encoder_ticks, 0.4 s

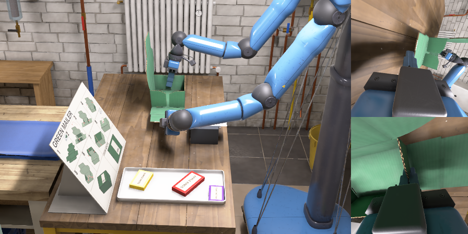R joints 6 26 77 9 -91 -1, 635 -240 36, 22 14 -97, -6 -99 -15, 7. L joints 13 29 58 56 -83 -13, 652 163 50, 28 -78 -56, -4 -59 81, 0. Torso joints 744. Base. Camera 640 1734 1008, -2 -86 -51, -100 2 0
2118,2341,2925,2151,1013,2040,7,2201,2381,2703,2687,1102,1904,0,744,0,0,2048

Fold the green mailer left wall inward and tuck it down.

2072,2341,2927,2051,1015,2062,0,2169,2358,2716,2752,1133,1928,40,744,0,0,2048
